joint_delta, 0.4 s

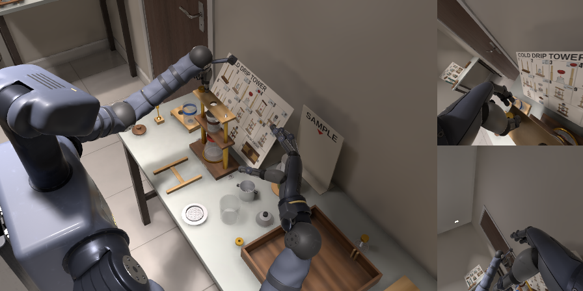R joints 28 31 -5 116 108 -51 28, 470 -99 570, -24 97 -5, 87 24 43, 96, tips 15 -12 123, 21 106 124, 4 106 125, -13 107 122, -28 104 102. L joints 47 30 -14 77 0 -101 56, 636 453 306, 0 0 -100, -46 -89 0, 31, tips 19 -26 124, 24 -72 125, 6 -72 125, -10 -41 66, -21 -39 59. Torso joints 830. Base. Camera 71 -591 1251, 35 59 -73, 86 -51 0

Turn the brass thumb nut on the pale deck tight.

R501500500500500500501500 L471512505557510470509504t495504500i500500500m500500500r500500500l501500499 B500500500
